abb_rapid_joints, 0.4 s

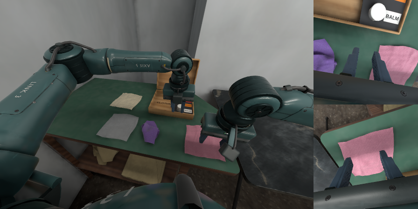R joints 89 40 -77 132 88 -100 93, 343 -120 88, 17 -1 -98, 4 100 0, 55. L joints 104 18 -96 93 -83 82 73, 469 4 100, 13 -8 -99, -3 -100 7, 28. Torso joints 266. Base. Head 13 39. Camera 113 19 405, 76 17 -63, 22 -98 0
T_ROB_R: MoveAbsJ [89.1,40.3,-77.4,132.0,87.5,-100.1,93.1], vmax, fine, tool0;
T_ROB_R: g_MoveTo 54.9;
T_ROB_L: MoveAbsJ [103.9,17.6,-95.6,93.1,-83.0,81.8,73.5], vmax, fine, tool0;
T_ROB_L: g_MoveTo 27.6;
Set_torso [266.3];
Set_base [0.0,0.0,0.0];
Set_head [12.6,39.0];

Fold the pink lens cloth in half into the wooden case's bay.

T_ROB_R: MoveAbsJ [87.7,40.5,-78.6,132.5,85.3,-99.2,93.1], vmax, fine, tool0;
T_ROB_R: g_MoveTo 37.4;
T_ROB_L: MoveAbsJ [101.8,0.7,-97.2,78.8,-85.5,81.9,75.3], vmax, fine, tool0;
Set_base [-0.1,0.0,0.0];
Set_head [12.7,39.0];
